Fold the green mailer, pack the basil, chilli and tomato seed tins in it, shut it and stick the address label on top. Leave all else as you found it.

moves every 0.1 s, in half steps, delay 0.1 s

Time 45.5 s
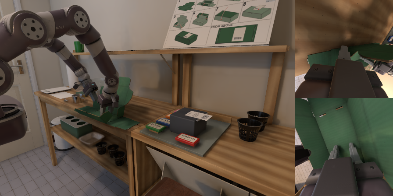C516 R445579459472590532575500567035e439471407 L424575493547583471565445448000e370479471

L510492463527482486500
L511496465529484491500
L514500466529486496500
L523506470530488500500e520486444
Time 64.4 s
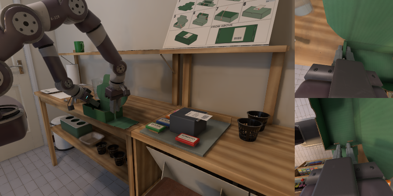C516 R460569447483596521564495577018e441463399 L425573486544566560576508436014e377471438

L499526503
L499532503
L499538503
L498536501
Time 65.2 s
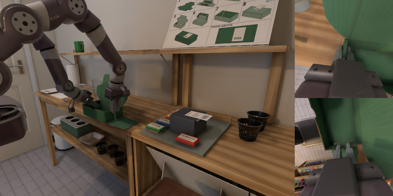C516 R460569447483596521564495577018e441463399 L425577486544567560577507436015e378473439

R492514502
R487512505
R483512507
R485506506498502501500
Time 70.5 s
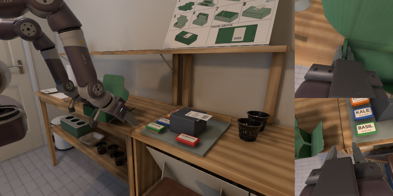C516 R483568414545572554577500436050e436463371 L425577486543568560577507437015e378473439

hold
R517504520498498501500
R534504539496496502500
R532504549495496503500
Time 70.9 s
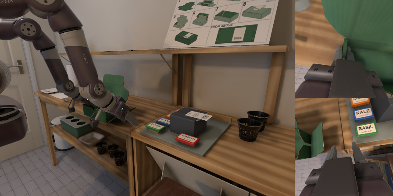C516 R484569416544572554577500436050e437463372 L425577486543568560577507437015e379473439

R521498550495498503500
R496486545
R473472539
R461466534
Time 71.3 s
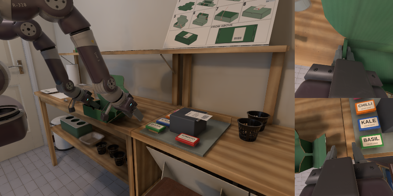C516 R488568426542574552578500437050e438464377 L425577486543568560577507437015e378473439

R461466534
R459468535
R459472535
R459474537
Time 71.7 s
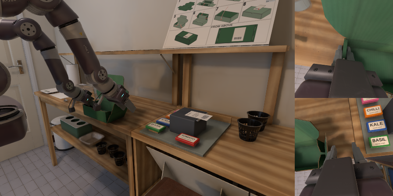C516 R481561432542574552578499437050e429459378 L425577486543568560577507437015e379473439

R457476538499498503500
R455486539496498505500
R453498540494498505500
R455516539490500507500
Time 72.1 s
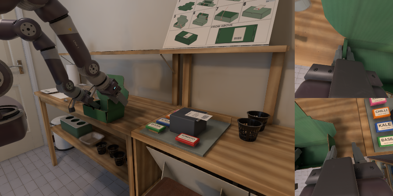C516 R470555441541575551578500438050e423456379 L425577486543568560577507437015e379473439

R461530534488500511500
R470546529488500511500
R481556524492500506500e514526553 Le509522500
R502554521506500495500
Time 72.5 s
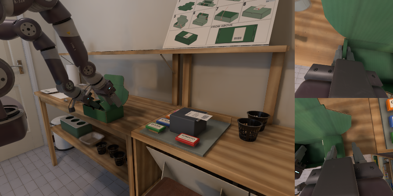C516 R461561448536582545578499438050e423456389 L425577486543568560577507436015e378473439

R520550521518498484500
R528536524522498473500
R525520523516498469500
R516508517509500477500
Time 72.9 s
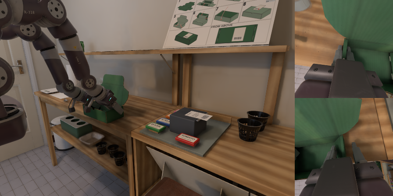C516 R464571452544573552578497438051e425467396 L425577486543568560577507437014e378473439

hold
hold
hold
R505502502500500500461
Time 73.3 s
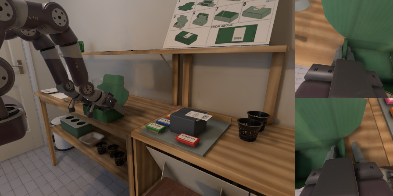C516 R465572454551567555578491438051e424470398 L425577486543568560577507436014e378473439

R506502503
R505500504
hold
hold
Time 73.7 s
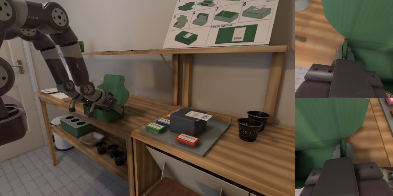C516 R465571455549566556579493439015e425470397 L426577486544568559577507436015e379474439

hold
hold
hold
R504510503
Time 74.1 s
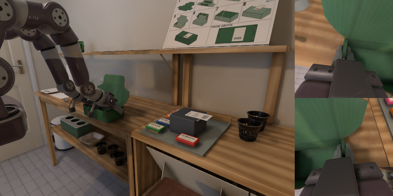C516 R466572454550567555578492438014e425470398 L426577486543568559577507436014e379474439

R504520503
R504526503
R503532501
R503538501
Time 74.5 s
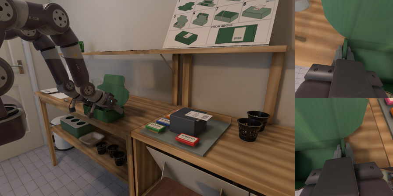C516 R466572455551566556578492438015e425471398 L426577486543568559577507436014e379474439

R503538501
R500528500496498500505
R500526500
hold
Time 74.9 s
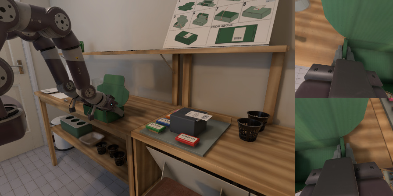C516 R466575455551566555578493437015e426473399 L426577486543568559577507436014e379474439

hold
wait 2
R500524500498500496500 L502502504500500500500
hold
hold
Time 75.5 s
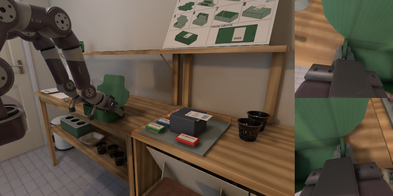C516 R466575455550567555578493438015e426473399 L426577486543569559577506436014e378473439

R500522500
L501502502500500500500
hold
hold
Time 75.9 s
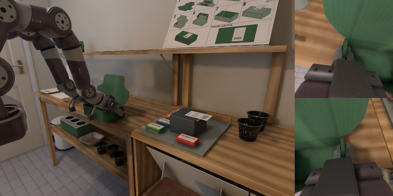C516 R466575455550567555578493438015e426473399 L426577486544569558577505437014e378473439

hold
L501500502501500502536
hold
hold
hold
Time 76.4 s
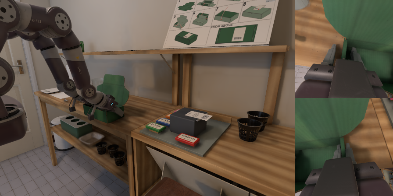C516 R466575455550567555578493438015e426473399 L426577486543569558577505437049e378473439

L498498501503500501500
L486476494503500496500
L475450486496502493500
L468424494492514493500
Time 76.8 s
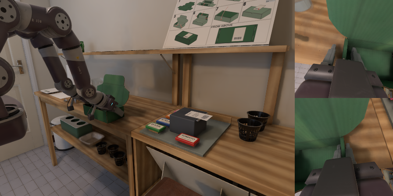C516 R466575455550567555578493438015e426473399 L424573484545568558577504436050e377471438

L466416509491530496500
L472438528494538497500
L478464545495540496500
L482478552495542496500
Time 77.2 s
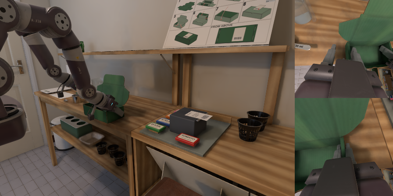C516 R466575455550567555578493438015e426473399 L418559486557568546564498423050e361458438

L486482555495546496500
L489486560495552494500
L491488565494556492500
L505498561495550494500
